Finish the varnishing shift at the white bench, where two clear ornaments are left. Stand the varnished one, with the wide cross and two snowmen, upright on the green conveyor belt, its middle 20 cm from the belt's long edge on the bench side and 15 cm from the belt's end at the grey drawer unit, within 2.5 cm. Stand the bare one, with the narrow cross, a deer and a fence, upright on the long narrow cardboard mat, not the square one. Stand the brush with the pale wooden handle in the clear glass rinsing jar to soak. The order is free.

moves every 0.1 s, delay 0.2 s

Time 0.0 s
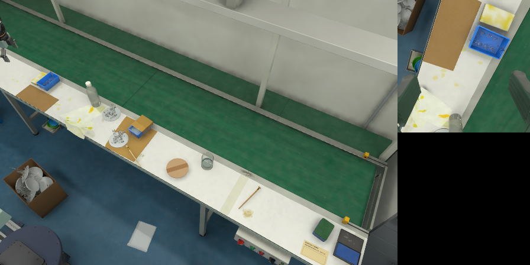C554 R239778587491599511511490599096e244729557

hold
R505502497502495499500
R512505492506488496500
R522510486511479493500
R530513481514472490500
R536515479515467487500
R538516478514465484500
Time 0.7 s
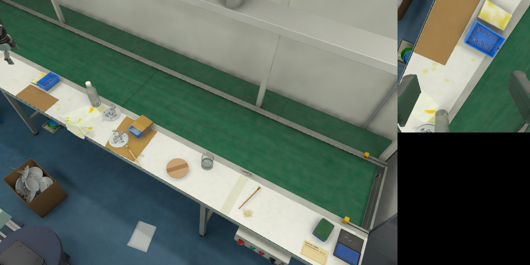C554 R245780583494598520489479597096e247733548

R539516478513465482500
R541516479512465480500
R541517480510465479500
R542517481509466478500
R542518481507467476500
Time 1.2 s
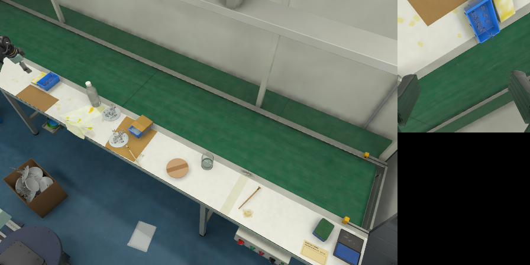C554 R263787574504592539436473572096e257743528

R543517481506467475500
R544517482504468473500
R544517482502468473500
R544517483500469472500
R545517483498469471500
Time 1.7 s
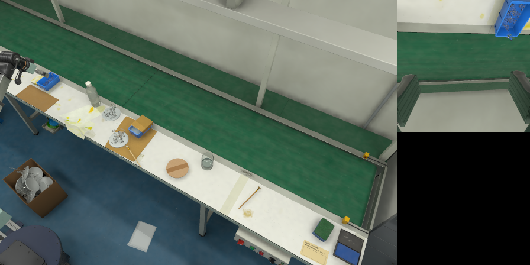C554 R282795565515585551404500529096e268754513

R545517484497470471500
R545518485495471471500
R545518485494471470500
R545518485493472470500
R546518485491472470500
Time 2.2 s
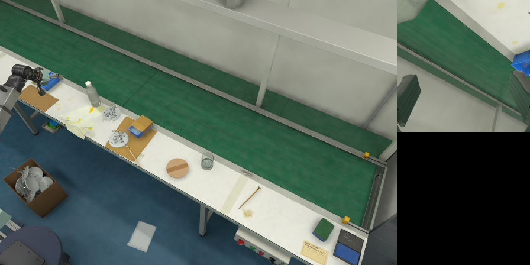C554 R301803558526578556411542483096e279764503

R546517486490473470500
R546517486488473471500
R546518487487473471500
R546518487485473471500
R546518488484474471500
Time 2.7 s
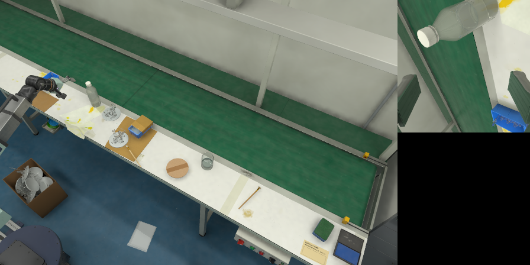C554 R322811552536573558452568444096e291773496

R546517489483474472500
R547517490483474472500
R547518491482474473500
R547518491481474473500
R546518492480475474500
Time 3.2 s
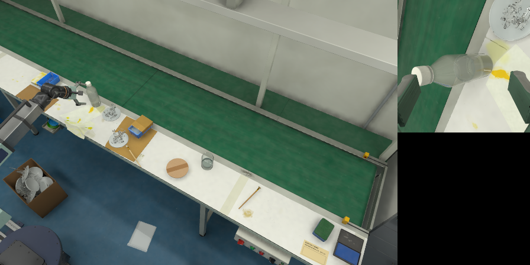C554 R342819547544570556509558419096e305781494

R546517493479475475500
R543515495480476477500
R539514497481478480500
R533512498484482483500
R527509499487485486500
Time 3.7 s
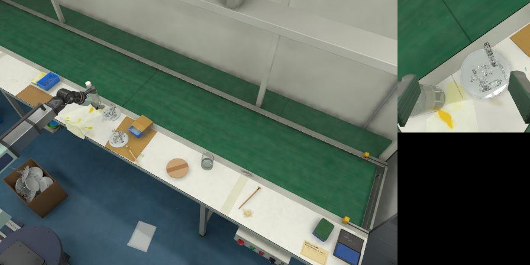C554 R362826544549570552555521419096e320787494

R520507499491489490500
R513505500493493493500
R507503500496496496500
hold
hold
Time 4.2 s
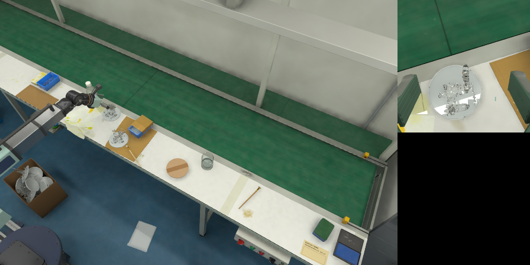C554 R370829544552570550569500428096e326790495

hold
R500502501500500500460
R502509503500500500460
R505518506500500500460
R507523507500500500460
R507523507500500500468
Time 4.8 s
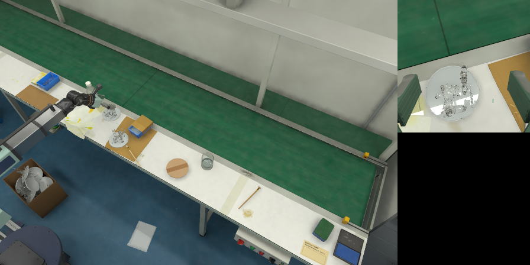C554 R371831544552569550570500428080e327792496

R506521506
R506519506
R505516505
R504513504
R503508503
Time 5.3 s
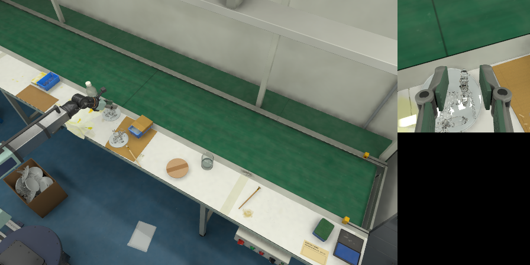C554 R374840547552569550570500428037e330800499

hold
hold
R500500500500500500464
hold
hold
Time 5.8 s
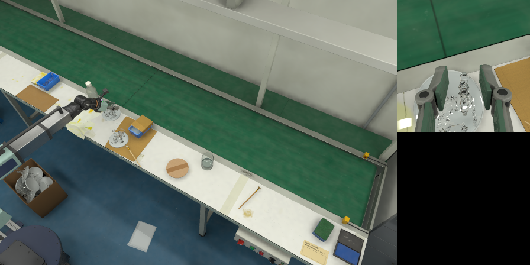C554 R375843548552569550570500428037e331802500

hold
hold
hold
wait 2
R500490500
R499478499
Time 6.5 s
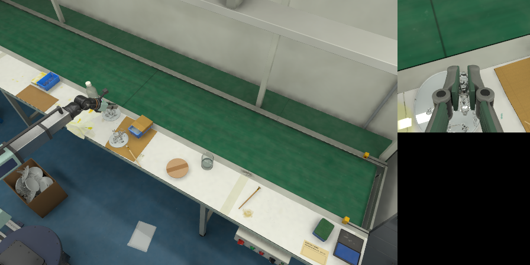C554 R375843548552569550570500428009e331802500

R493464496
R484458491
R468466483500501500500
R453480477
R441494480
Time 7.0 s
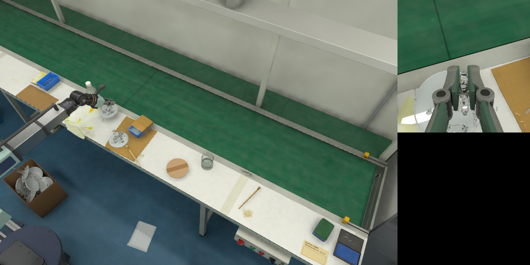C554 R370830546552570550569500428009e326791497

R436500487500499500500
R434502497500497500500
R433503504500496501500
R434503511500496501500
R434503515500496501500
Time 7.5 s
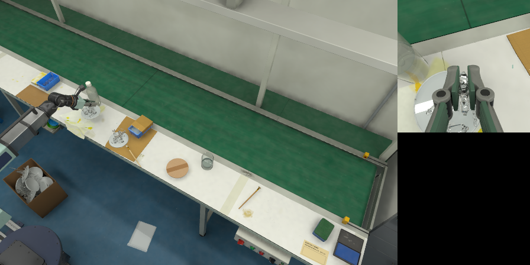C554 R342829541551569551571499429009e302790490

R435503519500495500500
R436503521500495500500
R437503524500495500500
R438503526500495500500
R438502528500495501500
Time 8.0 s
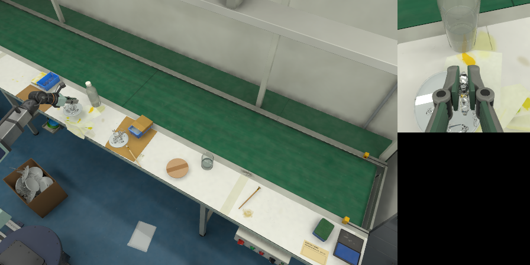C554 R314830549548569554575499434009e279791495

R438502529500495501500
R439502530500495501500
R440503530500495500500
R440503531500495500500
R441503532500495500500
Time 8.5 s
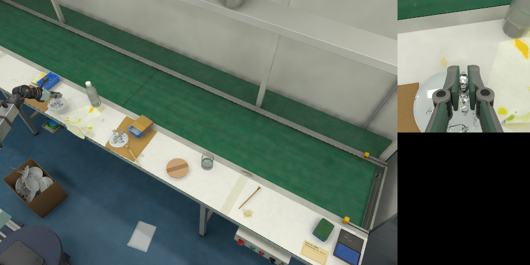C554 R287831562543570557580500440009e259792505

R441503533500496501500
R443503532500496500500
R448502530500497500500
R454502526500497500500
R462502522
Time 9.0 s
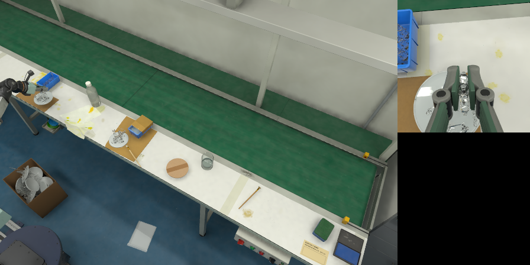C554 R261832576540570560583499445009e239793517

R469501518501498501500
R478501513
R485500509
R492500504500499500500
hold
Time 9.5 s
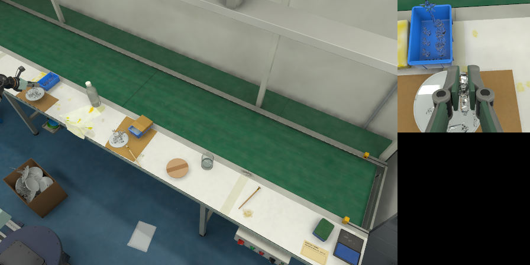C554 R249833584538569561585500447009e228793524

R499500500
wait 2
R500508500
R501516500
R501521500
R501519500
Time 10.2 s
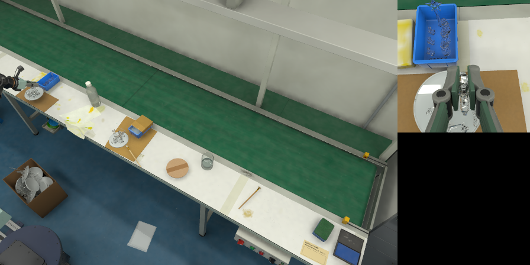C554 R248834585538569561585500447009e228796525

R500516500
R500513500
R500508500
hold
hold
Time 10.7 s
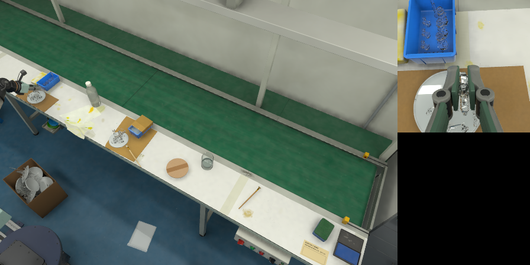C554 R248842585538569561585500447009e228802525

hold
R500501500500500500527
hold
hold
hold
hold
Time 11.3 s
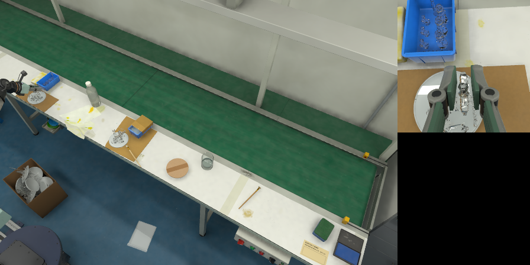C554 R248843585538569561585500447036e228802525

hold
R499494498500500500540
R496483494500500500540
R494474490500500500540
R492469488500500500540
R493472489500500500540
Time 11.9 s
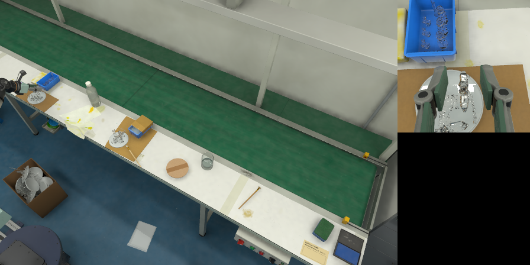C554 R247838583538569561585500447056e227798523

R495477491
R497485494
hold
hold
hold
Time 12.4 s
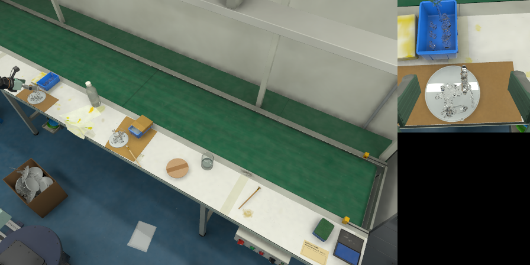C554 R245829579538569561585500447096e225790520

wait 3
B500498500
B500493500
B500486500
B500478500
B500470499
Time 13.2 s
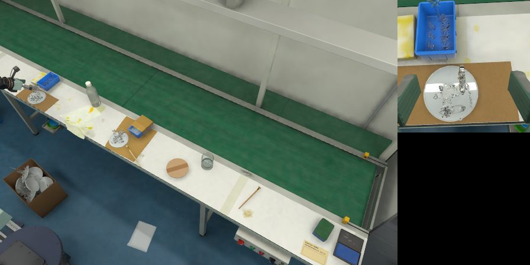C554 R247829578538569561585500447096e228790518

B500463499
B500457499
B500451500
B500446500
B501440499
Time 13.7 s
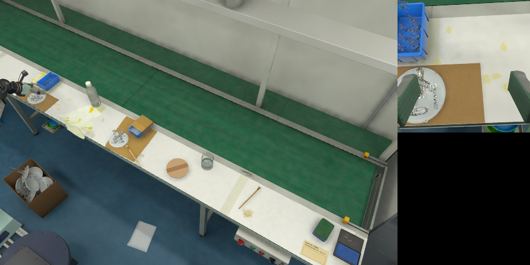C554 R265829567538569561585500447096e245790508

B501436499
B500433499
B500430499
B500428499
B500426499
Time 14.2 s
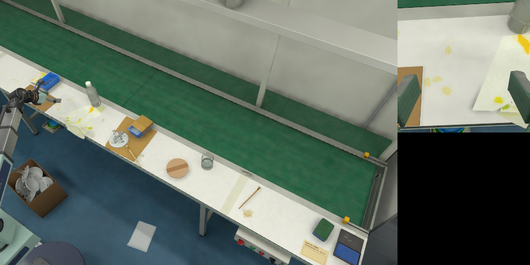C554 R294829550538569561585500447096e275790490

B501426499
R500500500 B501427499
B501428499
B501430499
B500432499
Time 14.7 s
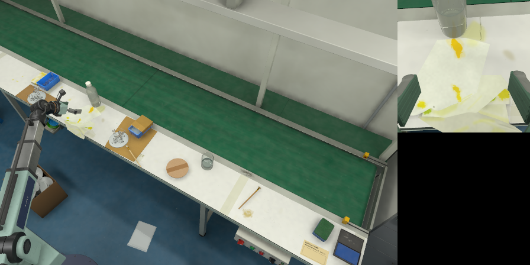C554 R329829529539569561585500447096e309790470

B500436499
B501441499
B501446499
B501451499
B501456499
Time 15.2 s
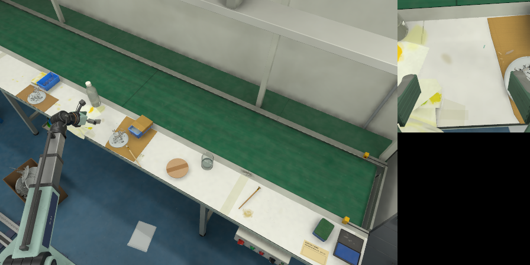C554 R358829512539569561584500446096e338790452

B500463500
B500471500
B501478500
B501485499
B500493500
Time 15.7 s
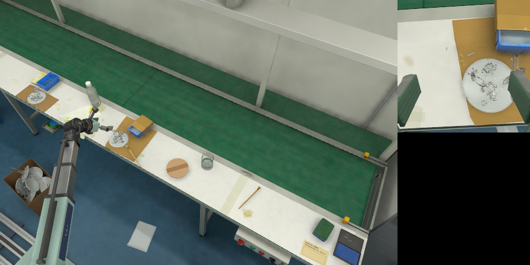C554 R374829502539569561584500446096e354790443

hold
hold
hold
hold
R506500496500502500500
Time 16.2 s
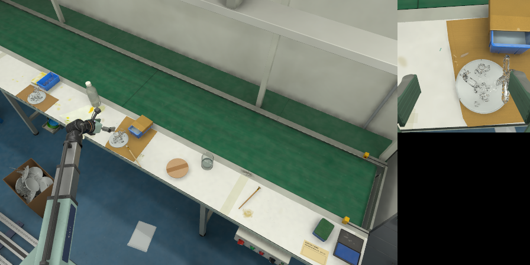C554 R375829502539569561584500446096e355790442

R514500492501504499500
R522499486502506499500
R525499484502508499500
R525499484502508499500
R521500487501507499500
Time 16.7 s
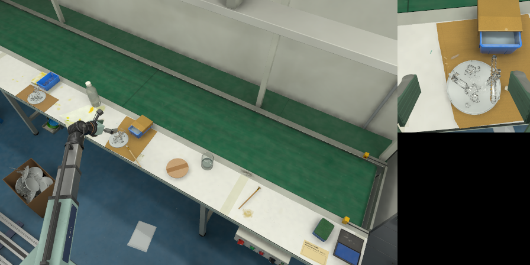C554 R382829498543568559581500441096e359791439

R516500490501505499500
R511500493
R506500496
R503500498500501500500
R500500500
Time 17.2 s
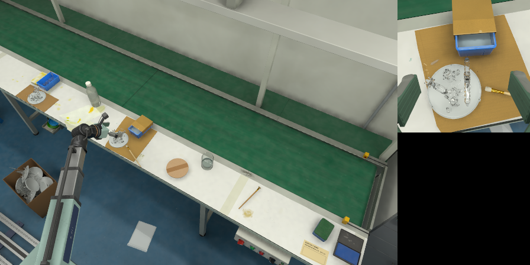C554 R388829493548567557576500435096e362791436

hold
hold
hold
hold
R503509503500500500460
R505518505500500500460
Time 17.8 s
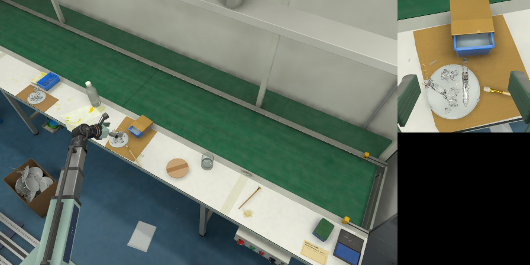C554 R388829493548567557576500435096e362791436

R507524507500500500460
R506524507500500500460
R505521507500500500465
R505519507
R505516506
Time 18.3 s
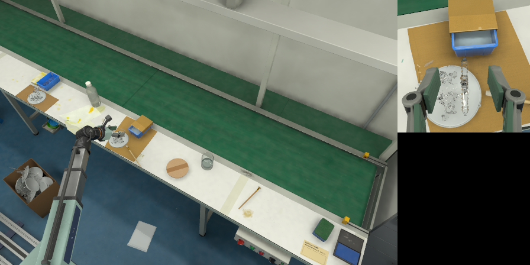C554 R391837496548567557576500435051e364799439

R504512504
R503508502
R501504501
hold
R500500500500500500464
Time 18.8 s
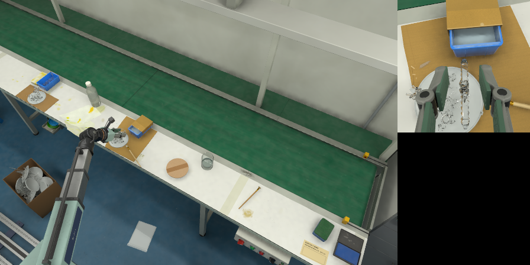C554 R392842498548567557576500435036e365803440

hold
hold
hold
hold
hold
hold
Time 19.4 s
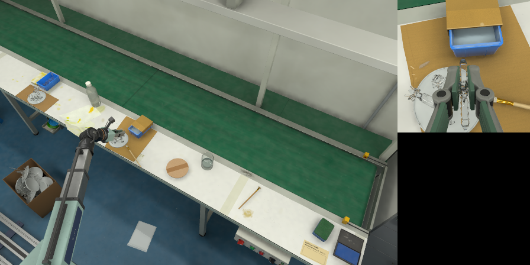C554 R392842498548567557576500435009e365803440

hold
R500490500
R500478500500499500500
R503461500
R509452499
R526457499500501500500
R545469498500503500500
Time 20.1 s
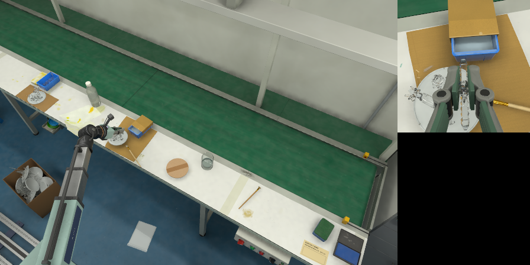C554 R393832498548567557576500436009e366793440

R560484499500504500500
R566493498500504500500
R568498498501504499500
R568500498501504499500
R568500498500504499500
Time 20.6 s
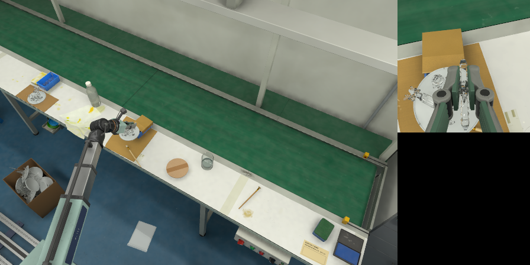C554 R417823497550567555573500432009e386786441

R568500498500504500500
R568500497500504500500
R569500497500503500500
R568500497500503500500
R568500497500503500500
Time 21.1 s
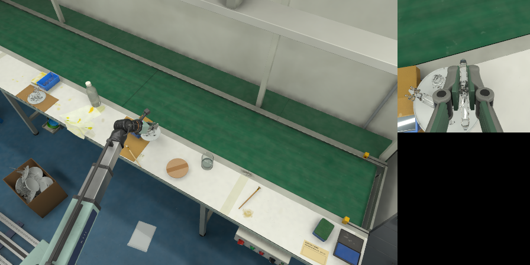C554 R448824496554567552569500428009e410787442

R568500498500503500500
R568499498500503500500
R568499498500503500500
R568499497
R568500497500502499500
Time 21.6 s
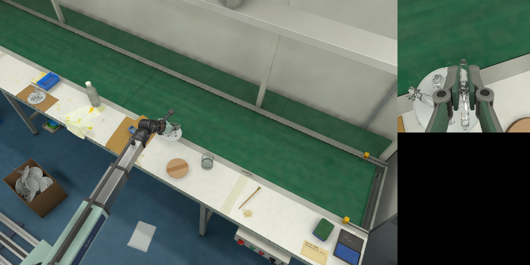C554 R478824495556567549566500425009e436787444

R568500498500502499500
R568500498500502500500
R568500498500502500500
R567500497
R565500498
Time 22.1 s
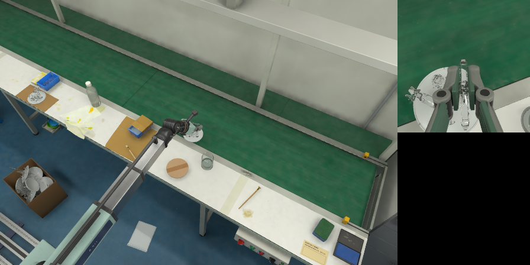C554 R508824493557567548564500423009e462787445

R561500498500501500500
R554500498
R545500498
R536499498
R526499499
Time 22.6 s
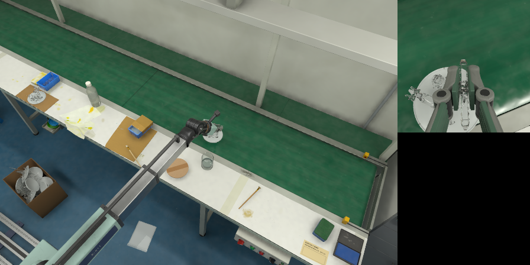C554 R534824492558567547563500422009e486787446

R517499499
R509500500
hold
hold
hold
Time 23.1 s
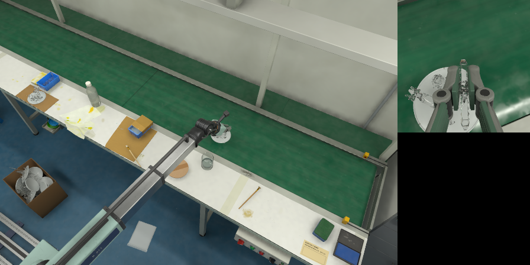C554 R542824492558567547563500422009e493787446

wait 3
R499499500
hold
hold
B500499500
R500500500 B500494500
B500487500
B500479500
B501472500
